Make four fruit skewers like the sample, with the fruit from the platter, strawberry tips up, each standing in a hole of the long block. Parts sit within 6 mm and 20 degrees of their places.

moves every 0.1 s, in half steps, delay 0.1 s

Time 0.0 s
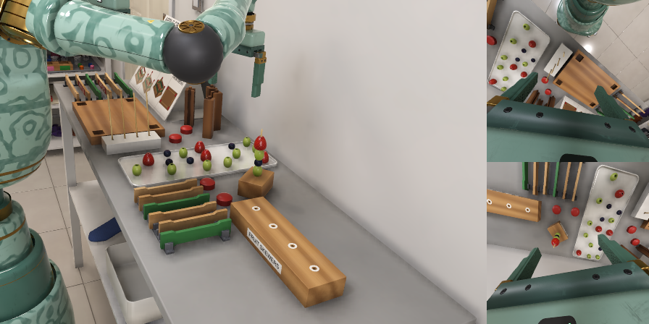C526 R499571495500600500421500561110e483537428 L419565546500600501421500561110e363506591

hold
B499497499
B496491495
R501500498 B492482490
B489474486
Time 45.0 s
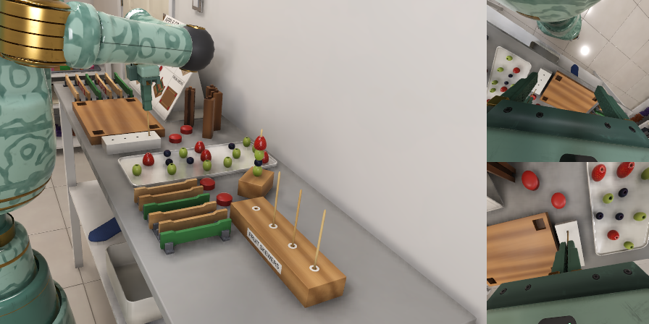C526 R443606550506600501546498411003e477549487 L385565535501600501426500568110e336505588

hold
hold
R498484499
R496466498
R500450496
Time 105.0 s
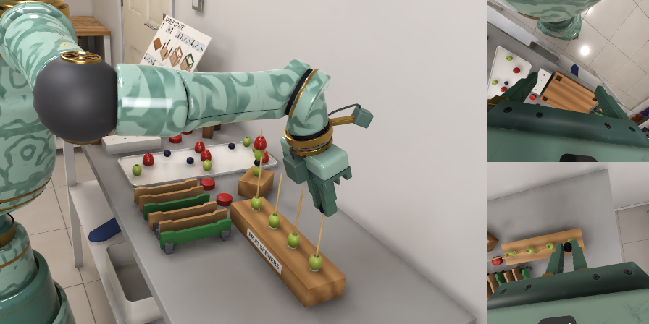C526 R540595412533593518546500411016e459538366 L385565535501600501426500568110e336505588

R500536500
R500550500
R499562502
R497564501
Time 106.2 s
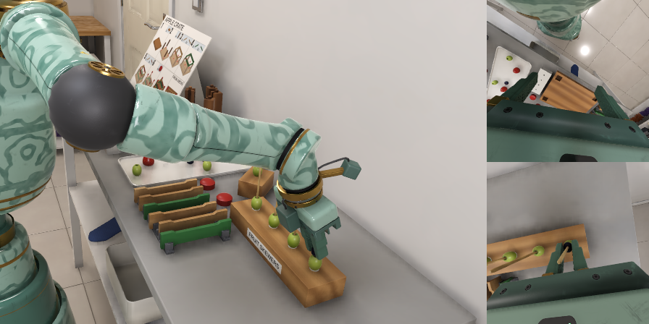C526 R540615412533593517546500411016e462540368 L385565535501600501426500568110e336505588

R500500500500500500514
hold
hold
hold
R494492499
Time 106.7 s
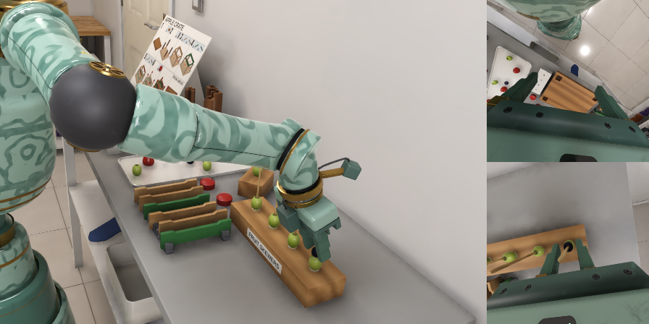C526 R540615412533593517546500411030e462540368 L385565535501600501426500568110e336505588

R486482497
R469468505
R448456523
R434454548e471494486
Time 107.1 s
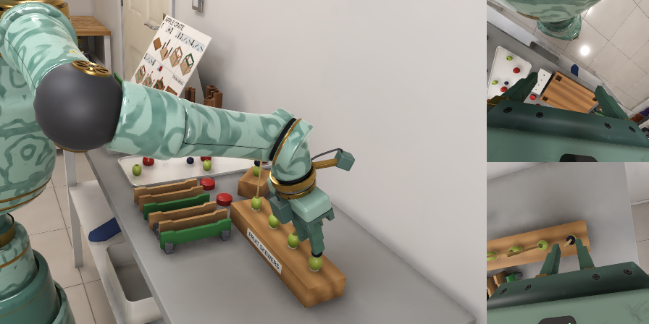C526 R532607415534593518546500411030e457539365 L385565535500600501426500568110e336505588

R432462569e487494494
R434474583e505494503
R438484592e525492512
R441492596e540496522
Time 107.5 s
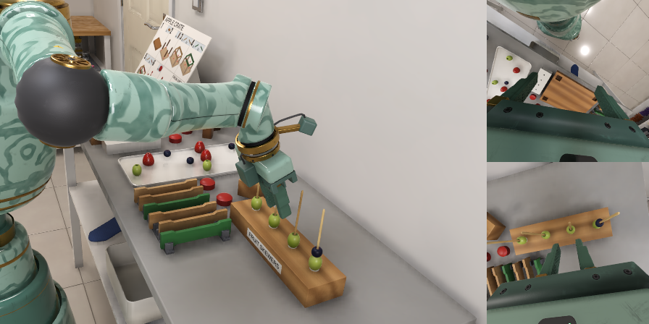C526 R520603430534593517546500411030e457537365 L385565535500600501426500568110e336505588

R445496598e551496528
R447500598e563496540
R447500601e573496552
R447504601
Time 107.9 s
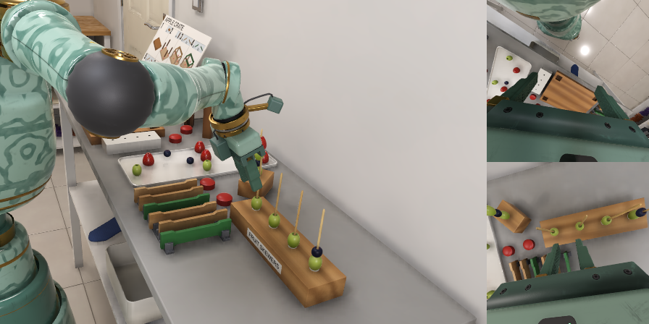C526 R508602450533593517546499411030e470537373 L385565535500600501426500568110e336505588

R452506601502500501500
R452510601
R452510601
R452512601
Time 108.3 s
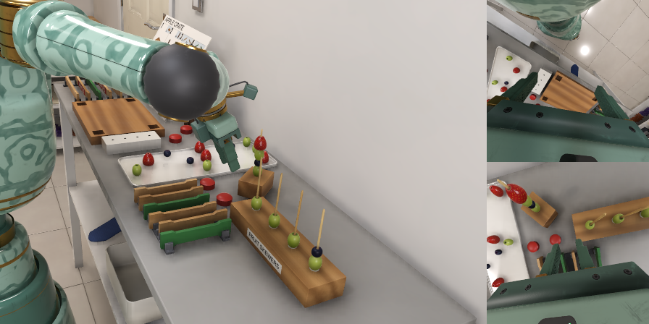C526 R498604472533593517546499411030e487537393 L385565535501600501426500568110e336505588

R454514602502500501500e559504623
R454516602e549502627
R455518600e536502630
R453522599
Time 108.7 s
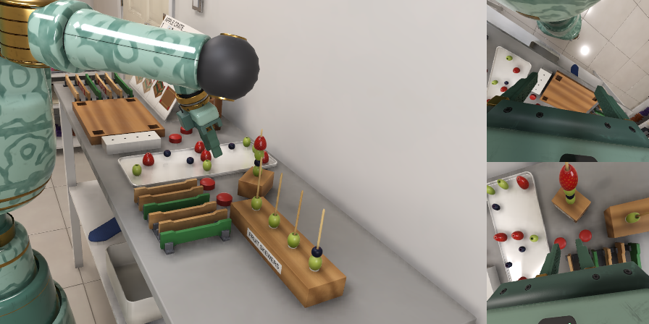C526 R489608493533593517546499411030e498538420 L385565535500600501426500568110e336505588

R455522600502500501500
R456526597
R457530595
R462532581
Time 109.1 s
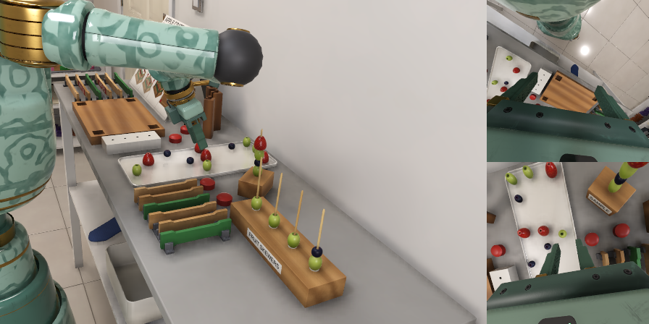C526 R480614514534593517546499411030e498542446 L385565535500600501426500568110e336505588

R472528560
R484522537
R491514518
R497508505
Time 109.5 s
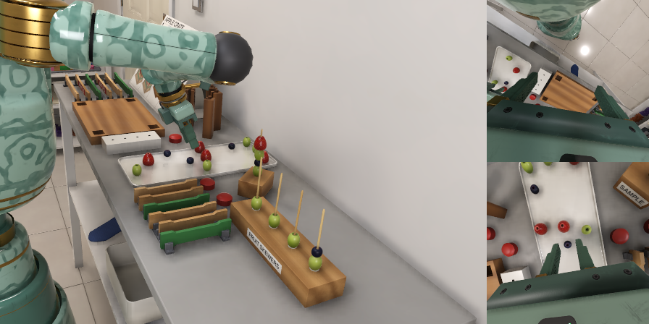C526 R476619523534593517546500411030e495545457 L385565535501600501426500568110e336505588

R499504502
hold
hold
hold
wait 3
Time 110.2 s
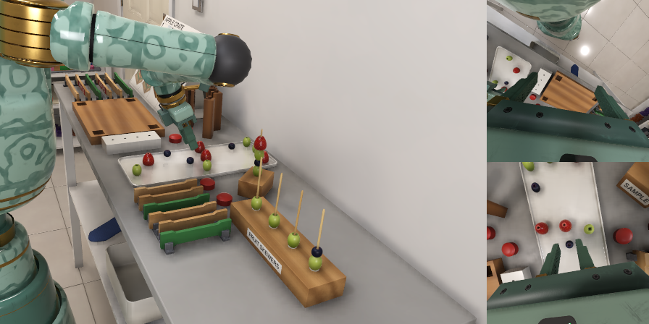C526 R476619523533593517546500411030e495546457 L385565535501600501426500568110e336505588

R500510500
R498522499
R498538499
R498548499
R500544500
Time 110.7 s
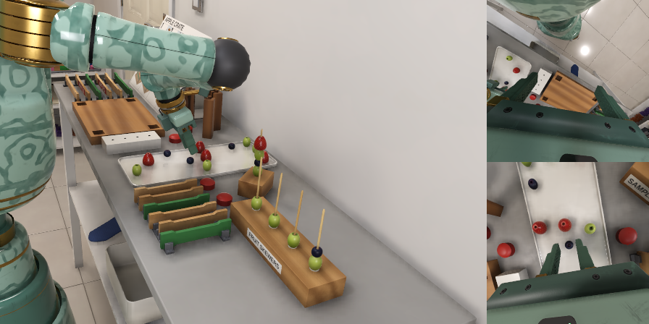C526 R476625523534593517546500411030e494551458 L385565535501600501426500568110e336505588

R498530499
R498514499
hold
hold
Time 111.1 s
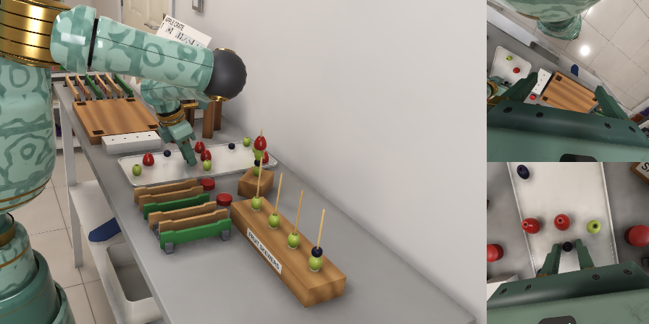C526 R476631523534593517546500411030e494553458 L385565535501600501426500568110e336505588

R500498500500500500485
hold
hold
hold
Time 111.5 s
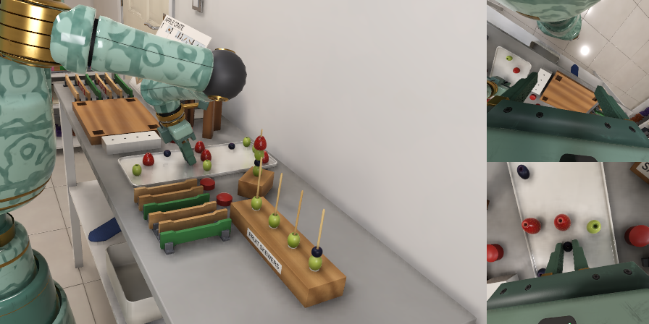C526 R476631524534593517546500411017e494553458 L385565535501600501426500568110e336505588

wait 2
R501486498
R502470496
R510450480
R520438461
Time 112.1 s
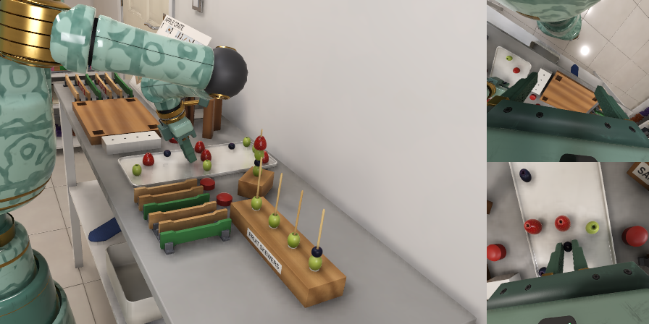C526 R476627523534593517546500411017e495550456 L385565535501600501426500568110e336505588

R532436440
R538440427
R543446419
R545450415
